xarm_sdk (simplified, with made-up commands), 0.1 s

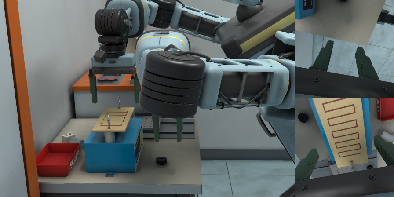R 496 24 971, 0 -1 -100, 100 1 0, 106. L 346 165 915, 0 -1 -100, -100 -1 0, 43. Base. Camera 291 1144 1290, 10 -96 -27, -100 -9 -4
right.set_servo_cartesian([495.8, 24.1, 970.8, 179.7, 0.4, 90.3])
right.set_gripper_position(817)
left.set_servo_cartesian([346.0, 164.6, 914.7, 179.8, -0.4, -89.6])
left.set_gripper_position(332)
base.move(0.0, 0.0, 0.0)

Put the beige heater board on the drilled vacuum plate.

right.set_servo_cartesian([499.8, 36.1, 937.8, 179.5, 0.1, 90.3])
left.set_servo_cartesian([346.1, 164.0, 914.6, 179.7, -0.4, -89.6])
